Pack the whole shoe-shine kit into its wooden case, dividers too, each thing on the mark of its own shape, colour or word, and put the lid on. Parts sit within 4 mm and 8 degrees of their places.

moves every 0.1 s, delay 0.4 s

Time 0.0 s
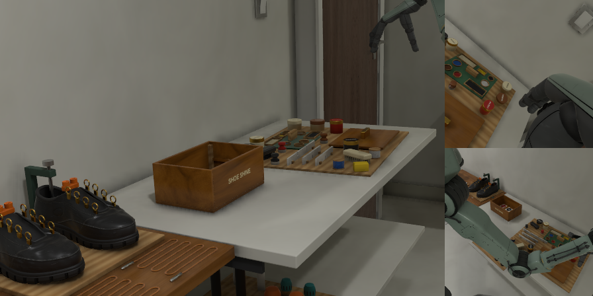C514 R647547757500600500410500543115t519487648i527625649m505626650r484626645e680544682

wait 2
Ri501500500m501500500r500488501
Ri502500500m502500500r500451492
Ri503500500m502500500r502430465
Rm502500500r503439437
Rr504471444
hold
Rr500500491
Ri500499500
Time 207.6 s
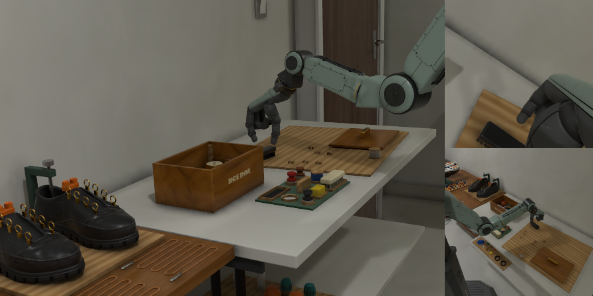C514 R530604690500600500422500563032t520521649i520591650m508552589r487548580e614562612

R500516500t500508499i501492499m500500499r500500498
R500516500t500502500i500498500m500500501r500500501
R500513500t500503500i500497500m500501500r499500500
R501509500t501508499i501492499m500500498r500500498
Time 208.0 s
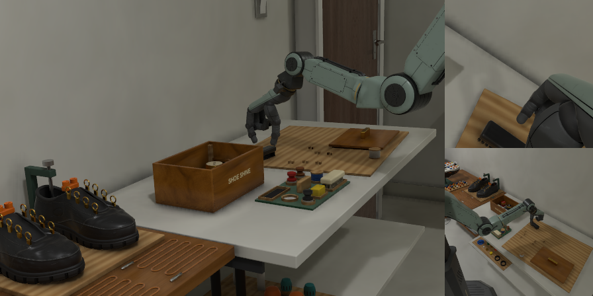C514 R530605689500600501422500563031t520521649i520591650m508552589r487548580e614562612

R501504500500500500500t500501500i500499500m500501500r501500500
Rt499498500i499502500m500500501r500500501
Rt499495501r500500502
hold
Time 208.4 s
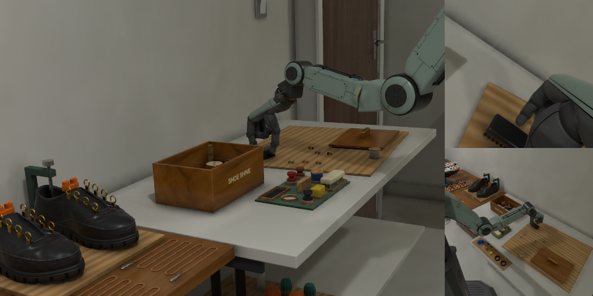C514 R530611690500600500422500563025t520526648i520586650m508552589r486548580e614562611

Rt500501500i500499500
Rt500506500i500496500
Rt500507500
Ri500496500
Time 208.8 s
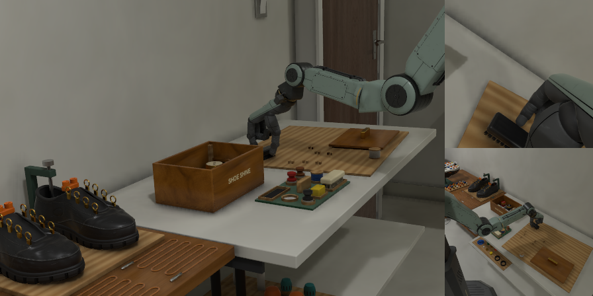C514 R530613690500600500422500563025t519525649i519586650m508552589r487548580e615562611

Rt500504500i500496500
Rt500504500i500496500
Rt500500499i500501500
Rt501505499i501495499m500500499r500500499
Rt501511497i502490497m500500496r500500496
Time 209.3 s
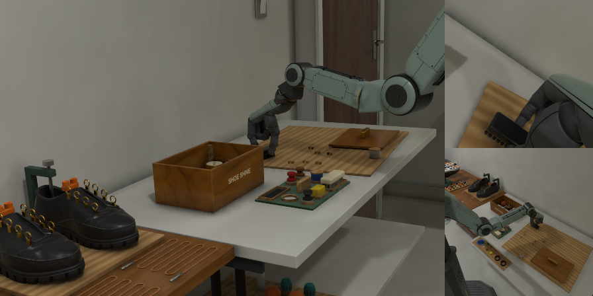C514 R530613690500600500422500563016t520532649i520582650m508552589r487548580e615562611

Rt501515496i502485496
R500499500m500500496r500500496
R500495500m500500496r500500497
R500488499m500500496r500500497
R500477495m500500496r500500497
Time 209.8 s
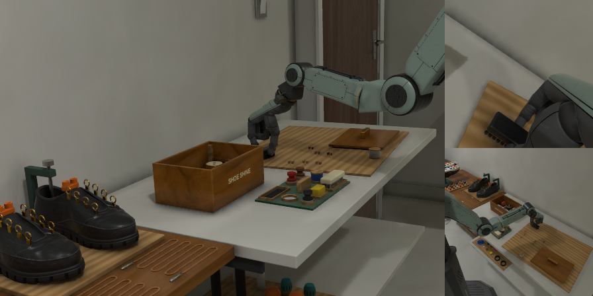C514 R530613690500600500422500563015t520533648i520581650m508553589r487548579e615562611

R500469489m500500496r500501497
R501464473500499500500
R501464456499498500500m500500497r500501497
R502468445499498499500m500501497r500501497
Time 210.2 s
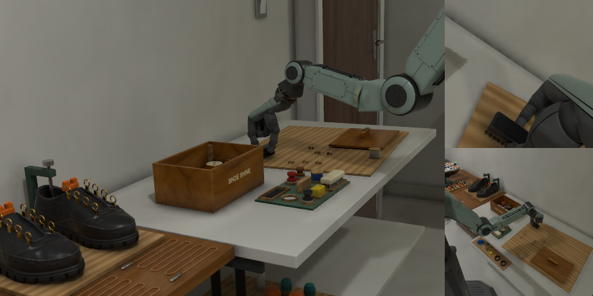C514 R530610690500600500422500563013t520534648i520580649m508553583r487548574e615562611

R502472441499498499500
R502478438499497499500
R501482436499497499500r500502499
R502488436499498499500
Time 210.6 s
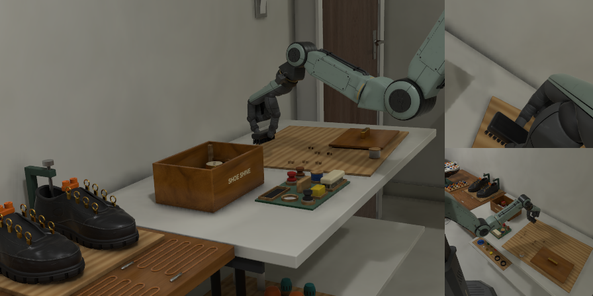C514 R530595678499600500421499562013t520534648i520580649m508553579r487550571e616565606

R502493435499497499500
R502501434499497499500
R502509435499497500500
R502523440
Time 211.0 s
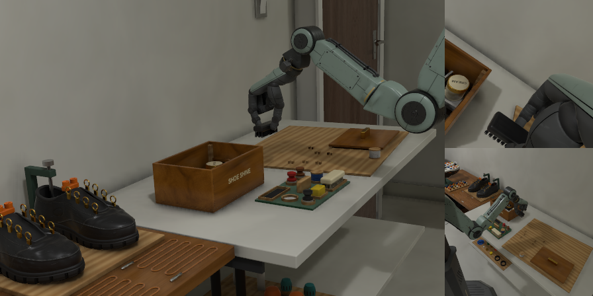C514 R530585651500600501419499559014t520534648i520580649m508554576r487551568e619570594

R502535448499498499500
R501544462
R501547477499499500500
R501539489
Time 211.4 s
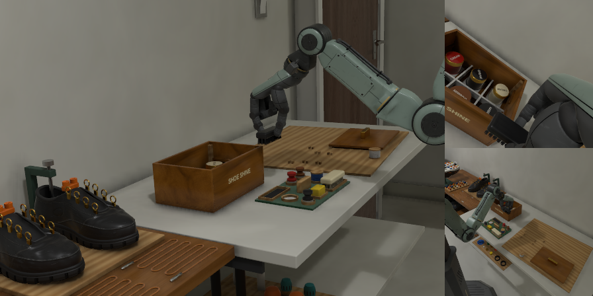C514 R531584626500600501418500557014t520534648i520580649m509554576r487552568e625575582

R501525496
R500512500
hold
hold
